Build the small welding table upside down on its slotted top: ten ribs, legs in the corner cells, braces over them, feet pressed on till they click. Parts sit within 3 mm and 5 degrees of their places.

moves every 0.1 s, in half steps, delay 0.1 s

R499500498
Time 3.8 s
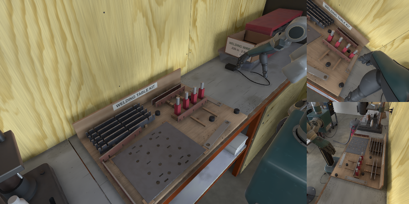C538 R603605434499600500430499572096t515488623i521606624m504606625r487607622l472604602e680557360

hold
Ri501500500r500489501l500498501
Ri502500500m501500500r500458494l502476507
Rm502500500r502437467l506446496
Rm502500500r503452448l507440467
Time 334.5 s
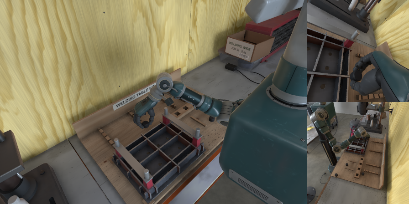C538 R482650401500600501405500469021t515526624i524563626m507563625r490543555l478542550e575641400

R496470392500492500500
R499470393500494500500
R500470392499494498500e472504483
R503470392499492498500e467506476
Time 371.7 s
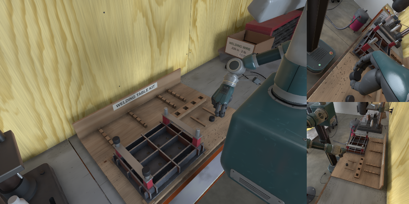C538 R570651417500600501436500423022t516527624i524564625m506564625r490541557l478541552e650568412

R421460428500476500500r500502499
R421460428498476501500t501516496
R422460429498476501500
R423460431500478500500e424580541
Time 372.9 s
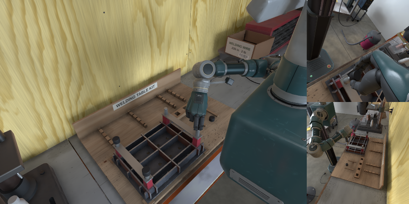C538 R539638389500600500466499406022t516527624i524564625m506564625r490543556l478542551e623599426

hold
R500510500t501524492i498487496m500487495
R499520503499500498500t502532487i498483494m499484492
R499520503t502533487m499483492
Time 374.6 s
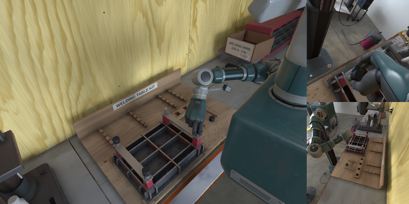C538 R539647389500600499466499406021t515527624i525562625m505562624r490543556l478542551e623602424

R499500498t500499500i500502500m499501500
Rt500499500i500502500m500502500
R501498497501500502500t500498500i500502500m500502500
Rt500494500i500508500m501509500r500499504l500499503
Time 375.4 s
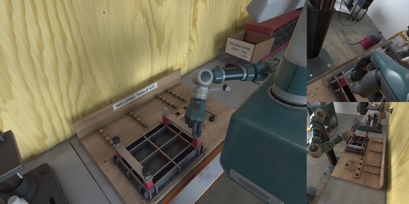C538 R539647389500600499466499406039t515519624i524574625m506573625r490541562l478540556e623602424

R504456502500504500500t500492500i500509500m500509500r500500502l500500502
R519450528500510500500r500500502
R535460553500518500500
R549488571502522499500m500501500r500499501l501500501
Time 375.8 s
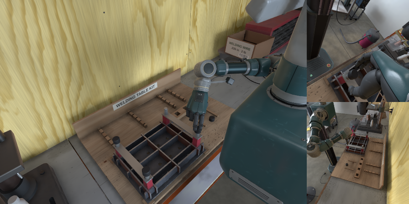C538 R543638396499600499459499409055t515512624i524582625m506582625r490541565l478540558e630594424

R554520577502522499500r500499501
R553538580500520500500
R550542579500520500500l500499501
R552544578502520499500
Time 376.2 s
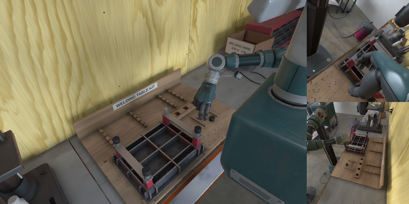C538 R553643411499600499447499415056t515511624i524583625m506582625r490540566l479540559e640585420

R552544578502520499500
R551546577503522501500
R549552571503522501500
R544562562502520499500
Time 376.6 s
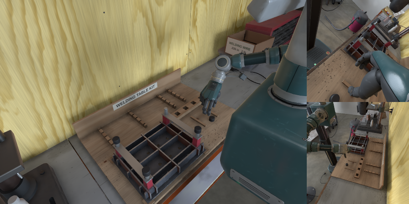C538 R564653429499600500434499425056t515511624i524583625m506582625r490540566l479539560e645578416

R534570552502518499500
R520564530500516500500
R509548511500512500500
R503526501502506499500
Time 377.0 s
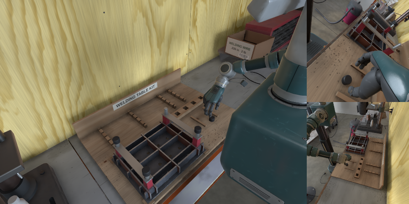C538 R570667439499600500425499434056t515511624i524583625m506582625r490540566l479539560e645581416

R501508497
hold
hold
R501512497t500503500i500497500m500498500
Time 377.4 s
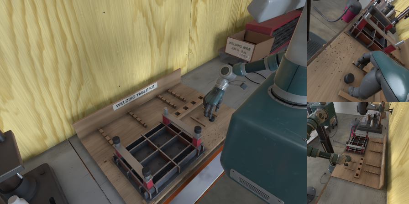C538 R570669439500600500424500435056t515511624i524583625m506582625r490540566l479539560e645582416

R499524496t500505500i500495500m500495500
R499528496t500505500i500495500
R499526496t500505500i500495500m500495500
R499524496t500504500i500495500m500495500
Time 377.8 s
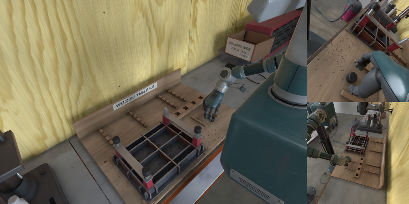C538 R570674439500600500424500435047t515516624i524578625m506578625r490540566l479539560e644584417

R499522498t500504500i500496500m500496500
R499512498t500503500i500496500m500496500
Rt500503500i500496500m500496500
Rt500504500i500496500m500496500
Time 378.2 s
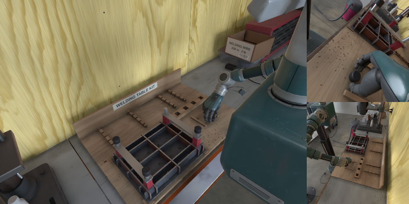C538 R570678439500600500424500435037t515520624i524572625m506572625r490540566l479539560e643587417

Rt500504500i500496500m500496500
Rt500504500i500496500m500496500
Rt500504500i500496500m500496500
Rt500504500i500496500m501496500
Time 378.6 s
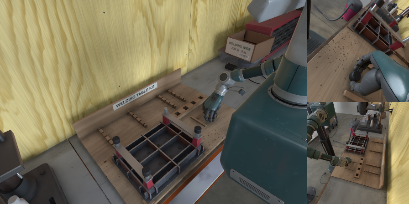C538 R570678439500600500424500435027t515525624i524567625m506567625r490540566l479539560e643587417

Rt500499500i500498500m501496500
R501496497t500504499m500499499
R498476497501498502500t501512497i499497499m499497498r500501498l500501498
R488454496501494502500t501517496i499495499m499495498r500500497l501500497
R460440490500488500500t501514496i499494498m500494498r500500497l501500497
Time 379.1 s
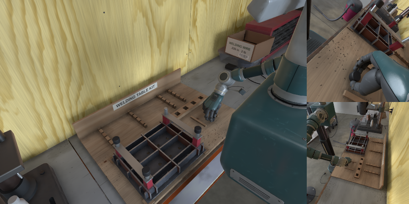C538 R570674438499600501425500434023t516527624i524566625m506565625r490541565l479539559e644585417

R430438484500482500500t501514497i499492498m500493498r500500497l501501497e473520518
R413440481500480500500r500500497l501500497
R406444481500480500500r500500497l500500498
R407448480499480498500t500511497i499493498m500494498r500500497l500500498
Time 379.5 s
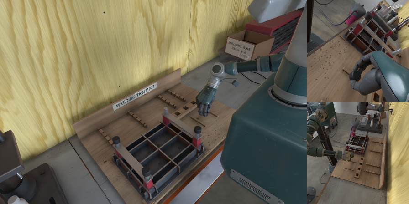C538 R557663436499600501432500426023t516527624i524566625m506565625r490540561l479540555e639589420

R407446480500478500500i499494498l500500498
R407446480500478500500r500501497l500501498
R407446480500480500500m500495498
R407448480500480500500
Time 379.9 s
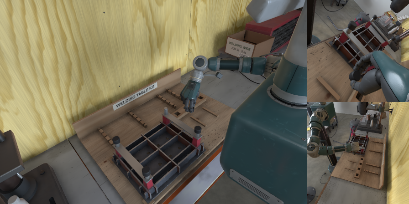C538 R537652432499600500445500417023t515527624i523565625m506565625r490540558l479540553e623599426

R407448480500478500500r499501499l500501499e400510526
R409448479500480500500
R415452480501482502500
R434476484501484502500r500502499
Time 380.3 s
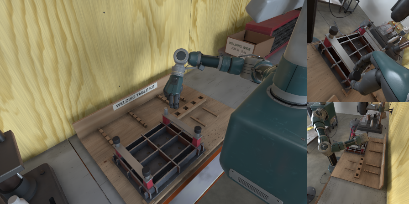C538 R517641428500600500458499409023t515527624i523565625m506565625r490542557l478541551e601602431

R456498488500488500500
R481504493500494500500
R495500496
hold
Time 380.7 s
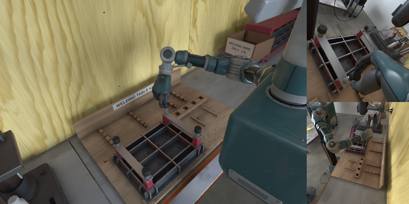C538 R507638426500600500467499406023t515527624i523565625m506565625r490543556l478541551e589602432

hold
R499510498501500497500t501514496i499493498m500494497
R501520502499500496500t502522493i499489497m500490496
R501522502t502524492i499488497m500489496
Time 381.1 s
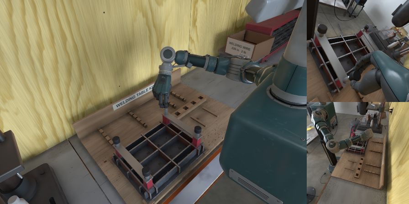C538 R507639426501600500467500406022t515527624i524565625m506565625r490543556l478541551e588603432

R502516499
R501516497i498488496m499489496
R499518496
R499520496
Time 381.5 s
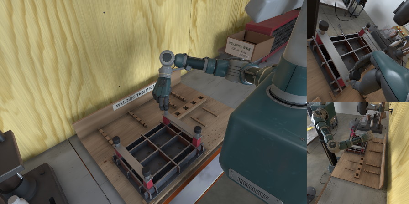C538 R507644427501600499467500406021t515528624i524565625m506564625r490543556l478541551e588605431

R501520497
R501524497t503526491i498487496m500488495
R501528497t503529489i497486496m500487495
R502526499t503533487i497485495m500486494
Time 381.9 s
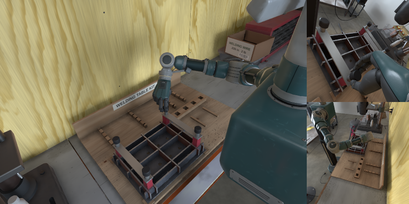C538 R507645427500600500467500406021t515528624i524564625m506563624r490543556l478541551e588605431

R502524499t504534486i497484495m500486495
hold
hold
R503526498
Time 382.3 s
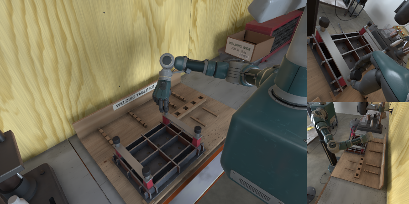C538 R507646427500600499467499406020t515528624i525564625m506563623r490543556l478541551e588606431

R503530498
hold
hold
hold
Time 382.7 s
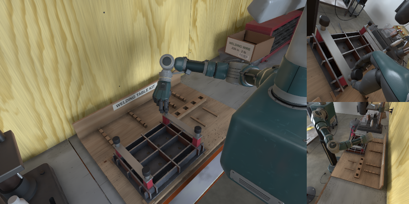C538 R507647427500600499467499406020t515529624i525564625m506563624r490543556l478541551e588606430

R502516496t502517495i498492498m500492498
R502510496t499500500i500499500m500499500
R503506498500500500500t500499500i500501500m500501500
R503502498t500499500i500502500m500502500
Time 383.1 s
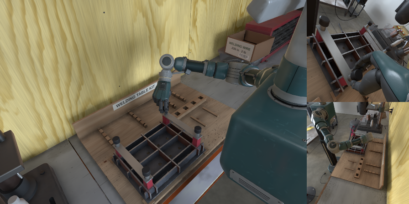C538 R507647427501600499467499406023t515526624i525565625m506563624r490543556l478541551e588606430

Rt500499500i500502500m500502500
Rt500498500i500502500m500502500
Rt500493500i500507500m500509501r500498504l500500502
Rt500494500i499506500r500499503l500499503
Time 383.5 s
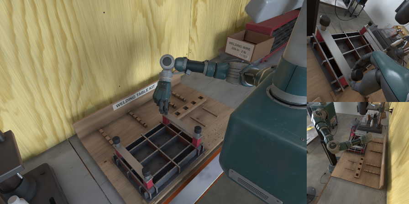C538 R507647427500600499467499406028t515524624i525568625m506567624r490543556l478541551e589606430

Rt500497500m500505501r500498507l501498506
R501496497i499502500r500500504
R501480497r500500504l500500503
R499464498r500500502l500500502
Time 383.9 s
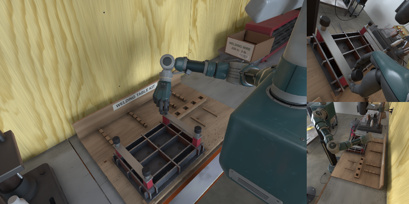C538 R507647427500600499467499406039t515520624i524573625m506574625r490541563l479539557e589606430

R498458497r500500502
R499462496
R501476497r500499501l500500501
R501490497r500499501
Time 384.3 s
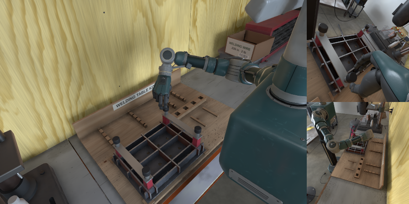C538 R507639427500600499467499406039t515520624i524574625m506574625r490541565l478539559e589603431

hold
hold
R499500496500508500500t500505500i500495500m500495500e508494502
R499500496501518502500
R499498496501526502500t500504500i500495500m500495500
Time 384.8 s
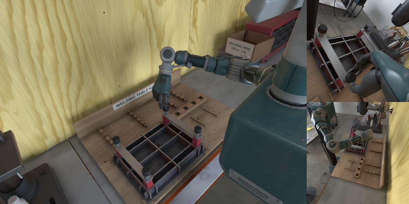C538 R507638427500600499463499407033t515523624i524571625m506571625r490540566l478539559e591602432

R499498496501530502500t500504500i500495500m500495500
R498498497501526502500i500496500m500495500
R499500496500520500500t500504500i500495500m500495500
Rt500504500i500495500m500495500
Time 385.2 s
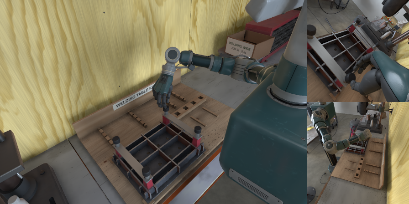C538 R507638426499600500447499415024t515527624i524566625m506565625r490540566l478539559e595603432

Rt500504500i500495500m500495500
Rt500504500i500495500m500495500
Rt500504500i500495500m500495500
Rt500504500i500495500m500495500
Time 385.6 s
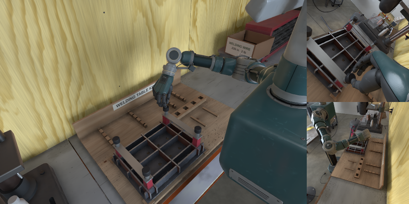C538 R507638426499600500443499418013t515531624i524560625m506559625r490540566l478539559e596603431

Rt500504500i500495500m500495500
Rt500504500i500495500m500495500
Rt500504500i500495500
Rt500504500
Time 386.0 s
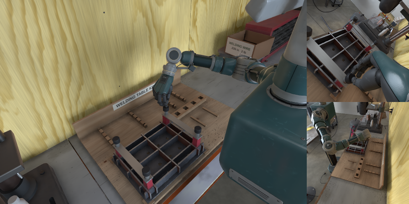C538 R507638426499600500444499417002t515536624i524554626m506553626r490540566l478539559e596603431

Rt500504500
Rt500505500
Rt500507497i499496498m500496498
Rt502518492i497491496m499491495r500500497l501500498
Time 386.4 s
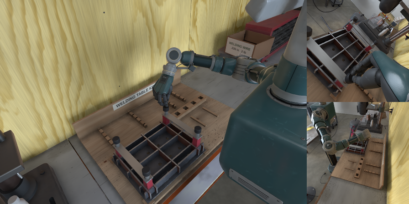C538 R507638426499600500444499417000t515540625i524551626m506551626r490540566l478539559e596603431

Rt502521490i497489495m499489494
R501500497t501512496i498494498m500494497r500500497l501501497
R501508497t501502499i499498499m500499499r500500497
R501514497t500501500i499499500m500499500r500500497l500500498
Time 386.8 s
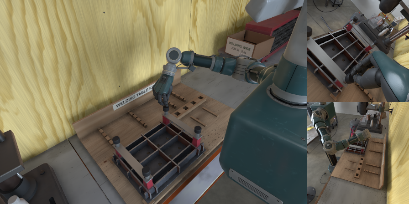C538 R507638426499600500444499417000t515544623i524549625m506549624r490540563l479540557e596603431

R501516497t500501499m499500500r500500497l500500498
R498514497r500501498l500500498
R499516496t501508497i499496498m500497498r500501500l500500499
R501522497t502521491i497490495m500490494
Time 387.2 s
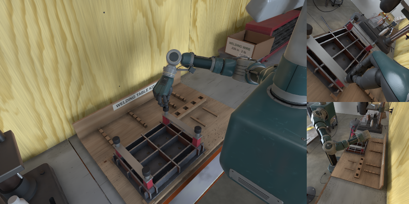C538 R507641426499600500444499417000t515541623i524550626m505549625r490541559l479540554e596604431

R500528500t504532484i495484492m499485491r499501499l500501499
R500532500t504531483r499501498l500501498
Rr500501498
Rt504528484r500501498l500501498
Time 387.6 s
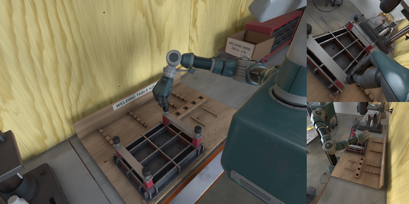C538 R506641426498600499444498417000t516545623i524549625m506547624r490542559l478541553e595604431

Rr500501498
hold
R502530503
R502534503
R502536503
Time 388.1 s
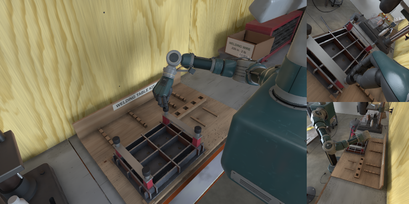C538 R506641426498600499444498417000t515546622i524548625m506547624r490543556l478542551e595604431

R502538503
hold
hold
R502522503
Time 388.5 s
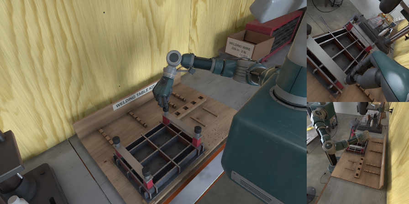C538 R506641426498600499444498417000t515546622i523547624m506547624r490543556l478542551e595604431

R502508503
R501494502
R502482499
R501482494
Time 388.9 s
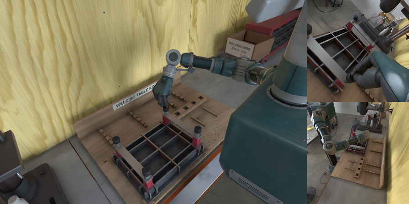C538 R506640427499600499443499418000t515546622i524548625m506547624r490543556l478542551e595604431

hold
R501496494t504525487i495487493m499489493r500501499l500500499
Rt502516492i497492496m499493496r500501498l500501498
R499496498t501511494i497495497m499496497
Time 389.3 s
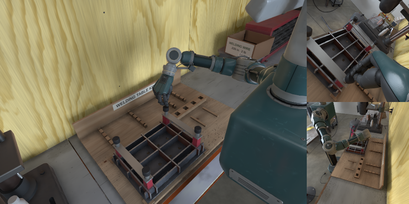C538 R507638426499600500444499417000t516547622i526547624m506547624r490543556l478542550e596603431

R499476498t499500498i499502500m500505500r500499501l500499501
R502452496t499479502i502519502m500521503r500497506l502497504
R509430496t499466503i503532503m499533504r500497509l501497508
R521422496t499468502i501528501m501524502r500499506l501498505e512464511
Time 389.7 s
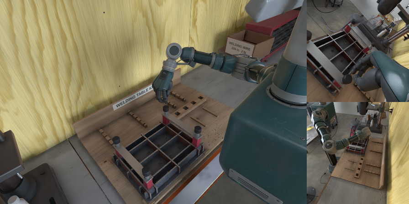C538 R507629426499600500444499417024t514529624i527567627m504568627r490541560l479540554e595600432

R545428499t500482500i498515498m501515499r500500502
R567444499t500493500i497505498r500500502l500500502
R567462499m501503499
R551478497r500500502
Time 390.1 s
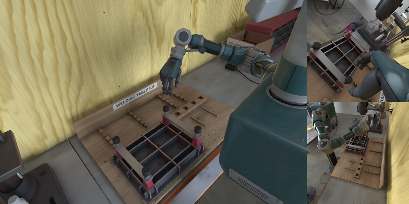C538 R518618427499600500444499417056t514511624i525582626m505582626r490540564l479539557e602595433

R525490498t501501501i499499500r500500502l500500502
hold
R498500497t501501500
hold
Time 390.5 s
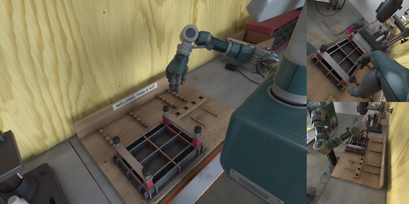C538 R522616427499600500444499417056t515511625i524582626m506582625r490540566l478539560e608593433

hold
hold
hold
hold
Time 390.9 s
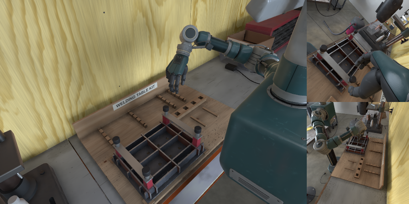C538 R523616427499600499444499417055t515512624i524582626m506582625r490540566l478539560e608593433

hold
hold
hold
hold
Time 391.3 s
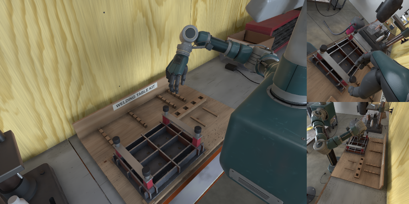C538 R522616427499600499444499417055t515512624i524582626m506582625r490540566l478539560e608593433

done
